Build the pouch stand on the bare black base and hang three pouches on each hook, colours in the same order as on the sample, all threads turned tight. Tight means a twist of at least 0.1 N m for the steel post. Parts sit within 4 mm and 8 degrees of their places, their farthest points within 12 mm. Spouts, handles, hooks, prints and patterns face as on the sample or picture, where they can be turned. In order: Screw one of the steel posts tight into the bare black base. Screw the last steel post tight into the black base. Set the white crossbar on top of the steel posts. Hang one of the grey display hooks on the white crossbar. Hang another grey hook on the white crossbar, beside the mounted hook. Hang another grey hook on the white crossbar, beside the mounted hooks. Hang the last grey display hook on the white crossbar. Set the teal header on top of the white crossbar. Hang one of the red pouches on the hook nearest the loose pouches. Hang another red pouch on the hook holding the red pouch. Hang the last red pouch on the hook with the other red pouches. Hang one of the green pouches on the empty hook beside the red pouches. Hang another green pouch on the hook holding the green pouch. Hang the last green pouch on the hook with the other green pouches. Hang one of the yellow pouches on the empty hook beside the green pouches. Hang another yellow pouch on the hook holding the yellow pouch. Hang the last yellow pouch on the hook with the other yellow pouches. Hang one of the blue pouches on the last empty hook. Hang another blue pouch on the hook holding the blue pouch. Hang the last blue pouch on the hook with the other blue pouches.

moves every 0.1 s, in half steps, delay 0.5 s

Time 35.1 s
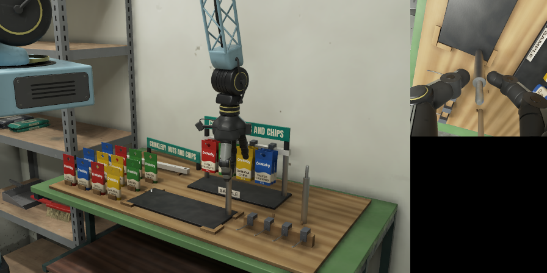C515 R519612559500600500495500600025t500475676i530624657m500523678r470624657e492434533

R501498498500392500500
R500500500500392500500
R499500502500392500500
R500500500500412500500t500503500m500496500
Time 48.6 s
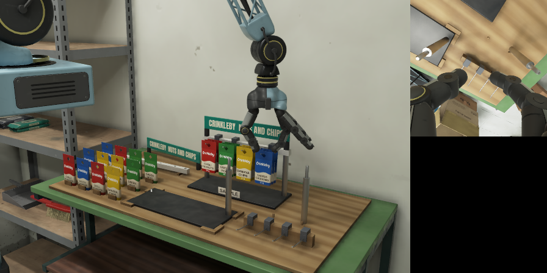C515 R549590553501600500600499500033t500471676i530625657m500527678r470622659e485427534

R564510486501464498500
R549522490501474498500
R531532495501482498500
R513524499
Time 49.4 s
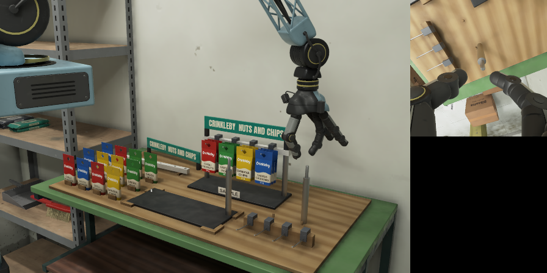C515 R575594548502600501587498549033t500471676i530625657m500527678r470622659e502439523

R500504500
R500520500
R499540502
R499552502
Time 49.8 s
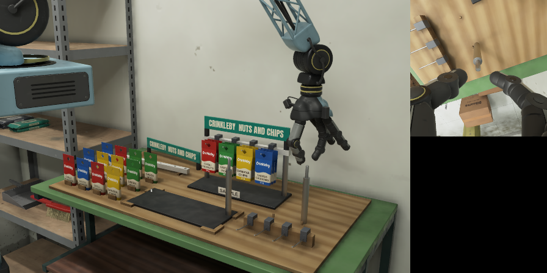C515 R576596548502600501586497552033t500471676i530625657m500527678r470622659e503440523

R502550501
R500544500
R497536500
R497534500
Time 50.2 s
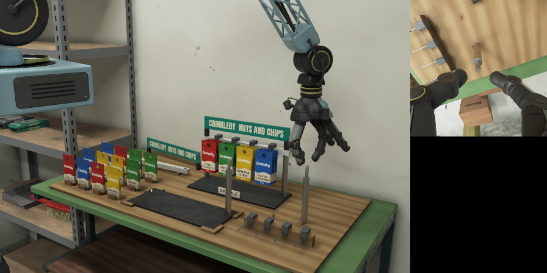C515 R576599548502600501586498552033t500471676i530625657m500527678r470622659e504443523

R500530500
R500518500
hold
R500498500
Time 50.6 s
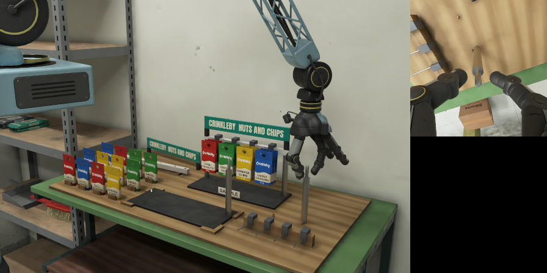C515 R576609548502600501586498552033t500471676i530625657m500527678r470622659e507450524

Rt500504500m500496500r500502498
Rt500505500m500495500
Rt500505500m500495500
Rt500505500m500495500r500503497
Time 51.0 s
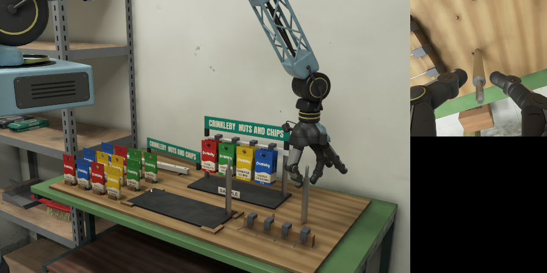C515 R576614548502600501586498552033t500471676i530625657m500527678r470622659e508453525

Rt500505500m500495500
Rt500505500m500495500
Rt500505500m500495500
Rt500501500m500499500
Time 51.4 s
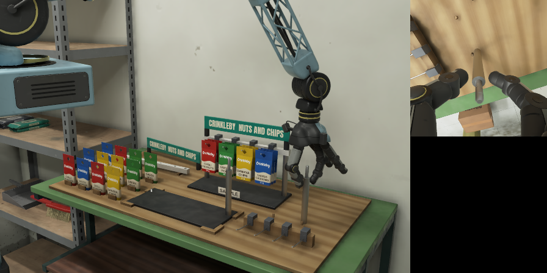C515 R576614548502600501586497552025t500475676i530625657m500523678r470621660e508453525

Rt500507497i500497503m500488495r500502498
Rt500514494i500493506m500478490r500498501
Rt500519492i500493506m500471486r500495504
Rt500518492i500492506r500494505
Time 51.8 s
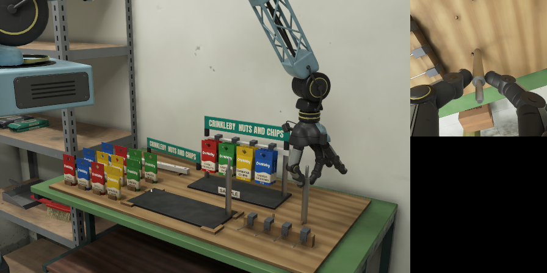C515 R576614548502600501586497552016t500479676i530625657m500519679r470621660e508453525

Rt500518492i500492506r500495504
Ri500492506r500496503
Ri500492505
Ri500492505r500498502
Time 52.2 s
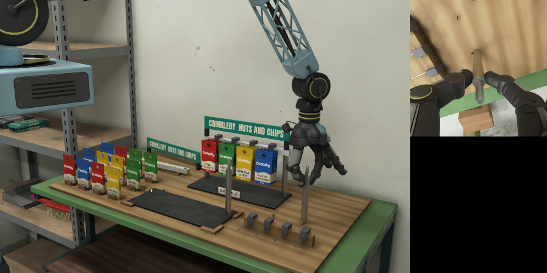C515 R576614548502600501586497552013t500481675i530618662m500517678r470614666e508453525

Ri500492505
R500484500i500492504
R497460500i500494503r500497502
R488446506500492500500i500496502r500496503
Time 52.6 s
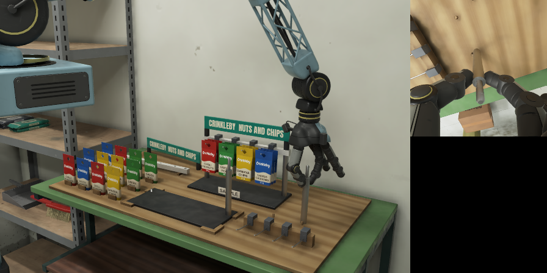C515 R576614548502600501586497552013t500481675i530610669m500517678r470610669e508453525

R474452513500478500500i500495502e477456501
R462466519500468500500r500499500
R455472522500464500500r500503498
R451478521500464500500
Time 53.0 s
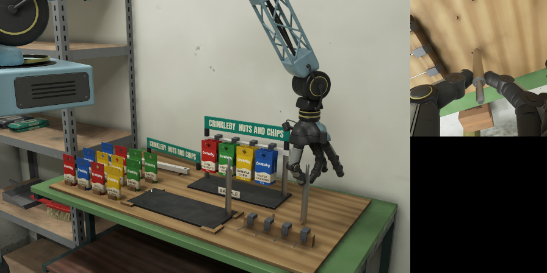C515 R576610548502600501586497552013t500481675i530600674m500517678r470608670e507450524

R445482525499464502500
R443490528499464502500
R441494531500462500500
R440498529500462500500
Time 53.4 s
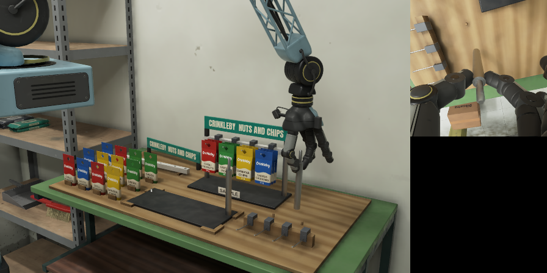C515 R568602552502600502573497569013t500481675i530595676m500517678r470603674e502441524

R441498527499464502500
R444500527499464502500
R446502528502464501500
R447502526502464501500
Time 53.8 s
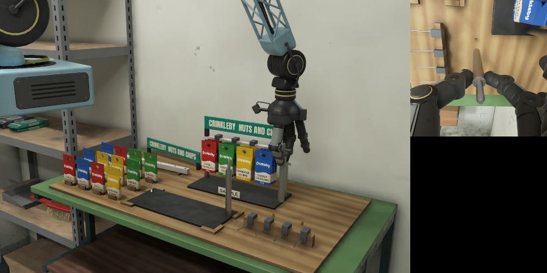C515 R556600558502600502551497586013t500481675i530595676m500517678r470606672e498435525

R448502524500462500500
R448500524499462502500
R450500526499464502500
R452502522500464500500
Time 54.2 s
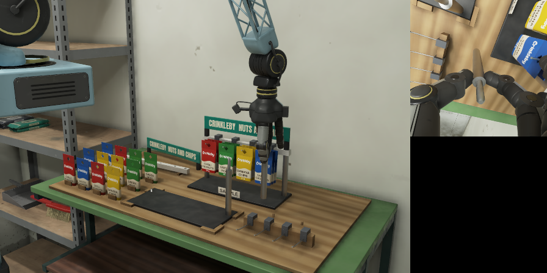C515 R544600564501600503525497597013t500481675i530595676m500517678r470606671e495432526

R453502521500464500500
R454502524500464500500
R454502524500462500500
R455502522500462500500
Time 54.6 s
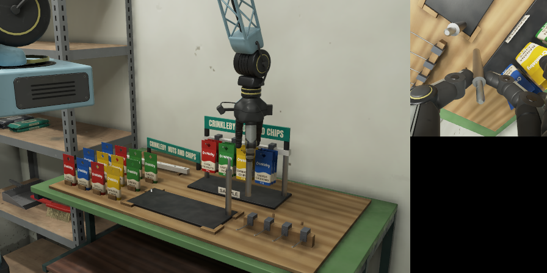C515 R532600569500600502497498600013t500481675i530595676m500517678r470606671e493430528

R456500520502464501500
R456500520502464501500
R456502520500464500500
R455502522500464500500
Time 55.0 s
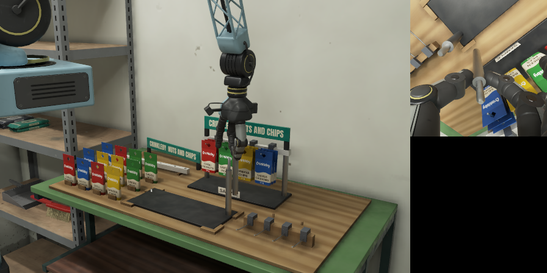C515 R522601574500600502469498595013t500481675i530595676m500517678r470606671e490429531

R455502522500462500500
R458500521500462500500
R458500521500464500500
R456502520500464500500
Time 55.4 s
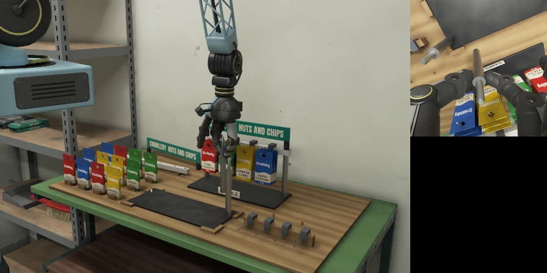C515 R513601579499600503444497583013t500481675i530595676m500517678r470606671e488429533

R455502522500464500500
R455502522500464500500
R455502522499464502500
R452502522499462502500
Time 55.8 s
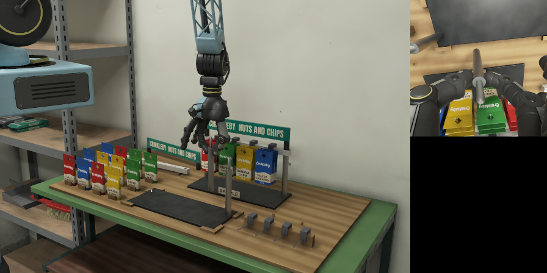C515 R503602583498600502423497564013t500481675i530595676m500517678r470606671e486429536

R451500524500462500500
R451500524500464500500
R450502526500464500500e481502523
R448502524500464500500e477502525
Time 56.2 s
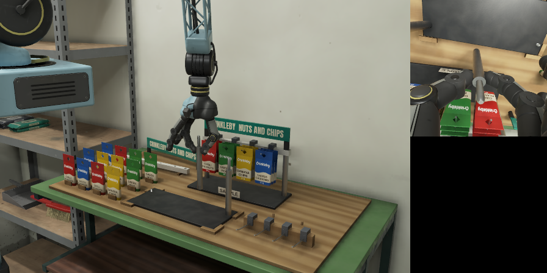C515 R493602588498600501409497540013t500481675i530595676m500517678r470606671e483429539

R448502524500462500500e478502524
R445502525502462501500e482504522
R441502527502464501500e481506523
R440502529500464500500e478508524
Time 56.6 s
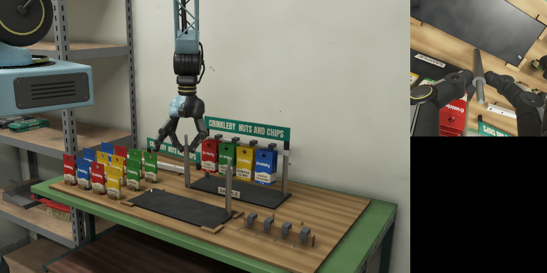C515 R483603594498600500401498513013t500481675i530595676m500517678r470606671e480430543

R439502530500464500500
R443506528500468500500
R455514522500474500500
R471516514500484500500
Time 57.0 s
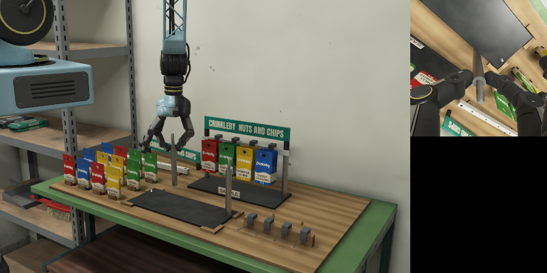C515 R469604600497600500402497481013t500481675i530595676m500517678r470606671e475431549

R487510505
hold
hold
hold
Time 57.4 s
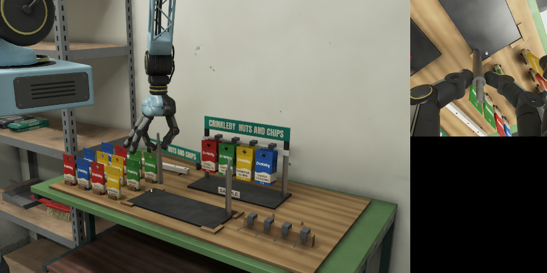C515 R459605605498600499408497461013t500481675i530595676m500517678r470606671e471434554

hold
R492500494500498503500
R485500490
R485504490499500502500
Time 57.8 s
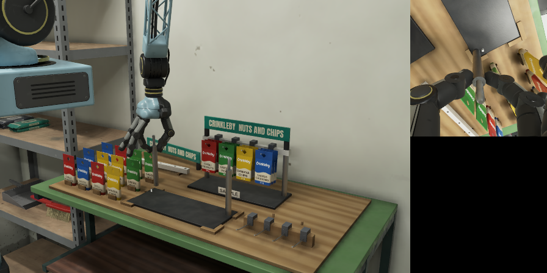C515 R457607606498600499409497459013t500481675i530595676m500517678r470606671e470435556

R489508495499500502500
R494506498
hold
hold
hold
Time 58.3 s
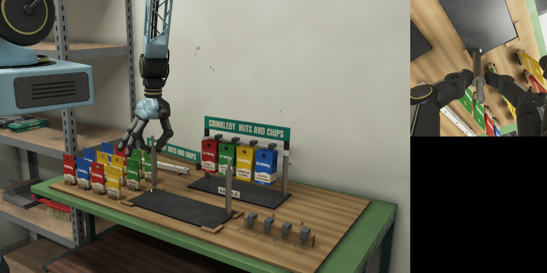C515 R455607605496600499409496458013t500481675i530595676m500517678r470606671e470435556

R500500500
R500504500
R500508497
R498510499
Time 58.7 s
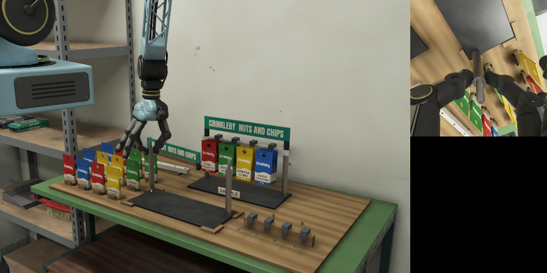C515 R454608604496600498409496458013t500481675i530595676m500517678r470606671e470435556

R500508500
R500508500
R501508498
hold
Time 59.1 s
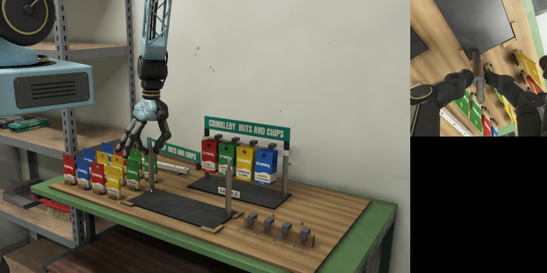C515 R454609604496600498409496458013t500481675i530595676m500517678r470606671e470436557

R500498500
R501498498
hold
hold
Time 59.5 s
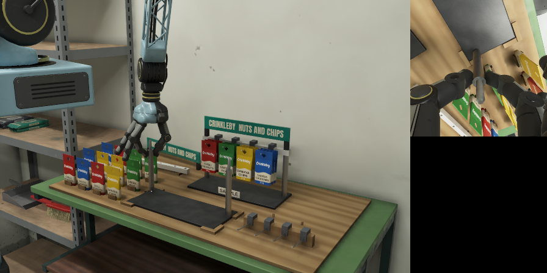C515 R454611604496600498409495458013t500481675i530595676m500517678r470606671e470438558

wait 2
R501498498500502500500
R501498498501512496500
R501500498501526491500
R501498498501556491500
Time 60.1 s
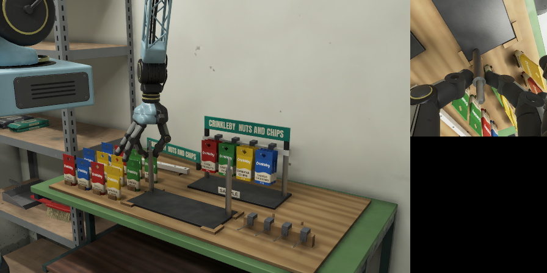C515 R454611604496600498409495458012t500481675i530595676m500517678r470606671e470438558

R501498498501590496500
R501500498501606498500
R501498498500610500500
R501498498498610499500
R501500498498610499500
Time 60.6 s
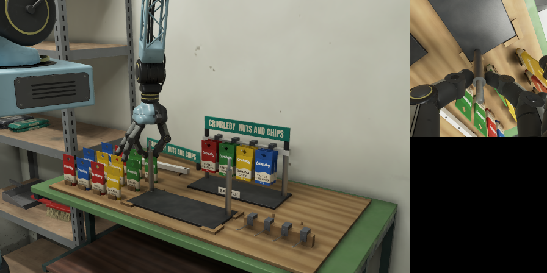C515 R454611604499600499404499472013t500481675i530595676m500517678r470606671e461435562

R501500498498610499500
R501498498500610500500
R501500498500610500500
R501500498498610499500
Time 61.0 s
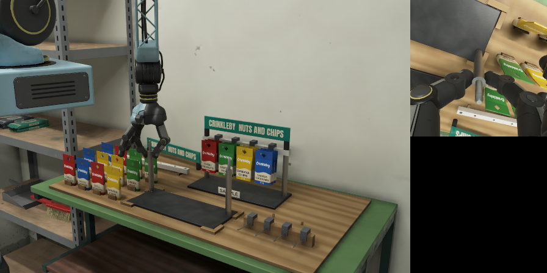C515 R454611604499600500413499549013t500481675i530595676m500517678r470606671e452433566

R501498498498608499500
R501500498498608499500
R501500498500610500500
R501498498500610500500
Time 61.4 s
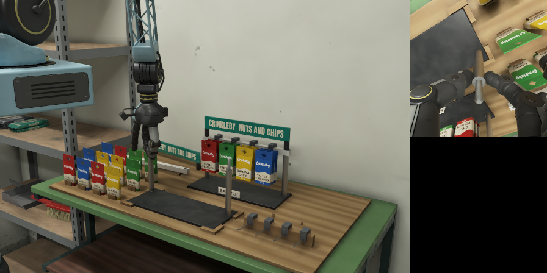C515 R454611604499600500478499598013t500481675i530595676m500517677r470606671e444433569

R501500498500608500500e446506518
R501500498500608500500
R500500500498610499500
R503500500500610500500
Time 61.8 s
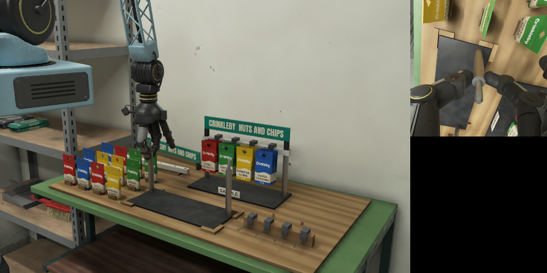C515 R454611604500600500557500582012t500481675i530595676m500517677r470606671e435433572

R501500498500606500500
R501500498500604500500
R502500501500602500500
R502500501500600500500
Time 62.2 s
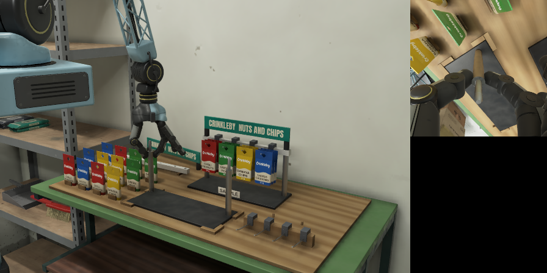C515 R454611604500600500599500512013t500481675i530595676m500516677r470606671e423435576

R503500500500598500500
R503500500500594500500
R503500500500592500500
R503500500500588500500
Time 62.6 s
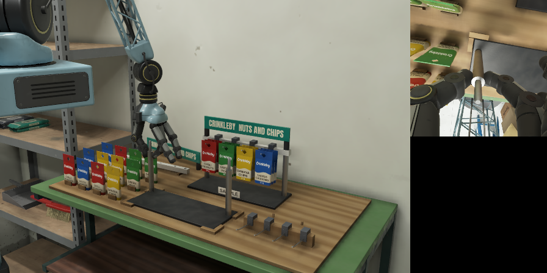C515 R454611604500600500571500429013t500481675i530595676m500516677r470606671e411438579

R503500500498586499500e453524508
R503500500498586499500
R503500500501586498500
R504500498501578498500e458526507
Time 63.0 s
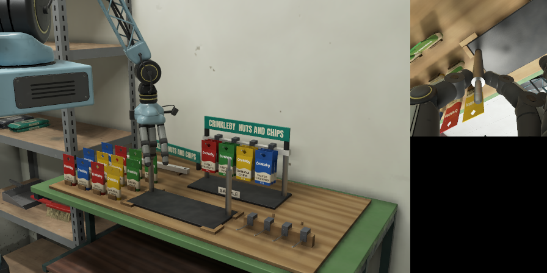C515 R454611604500600500515500401013t500481675i530595676m500516677r470606671e401442581

R504500498500548500500
hold
hold
hold
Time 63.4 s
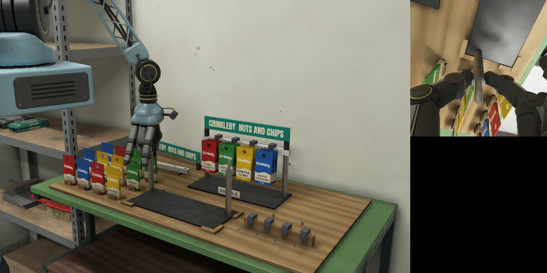C515 R454611604500600500450500413013t500481675i530595676m500516677r470606671e393447582

R500500500500500500500
hold
hold
hold
